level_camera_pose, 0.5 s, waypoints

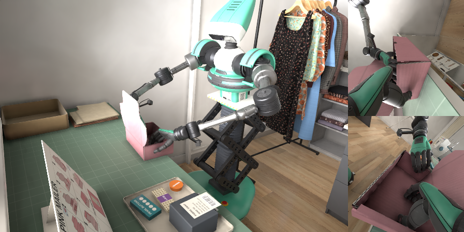R -155 663 1234, -1 100 -1, 45 -1 -89, 48, tips 14 16 124, 21 78 125, 4 80 125, -12 80 122, -27 82 109. L -72 635 1086, -70 66 -27, 43 9 -90, 13, tips 16 -35 123, 20 -65 125, 4 -61 126, -12 -58 122, -28 -58 110. Base. Camera 1440, 1 39 92, 100 -3 0
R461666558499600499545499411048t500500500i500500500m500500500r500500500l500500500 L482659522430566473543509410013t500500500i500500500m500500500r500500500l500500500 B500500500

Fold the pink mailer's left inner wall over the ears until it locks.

R461670559499600501545501411047t503501501i500504501m500497501 L482666521436568464545496411002t501487496i500507498m500510497r500502499
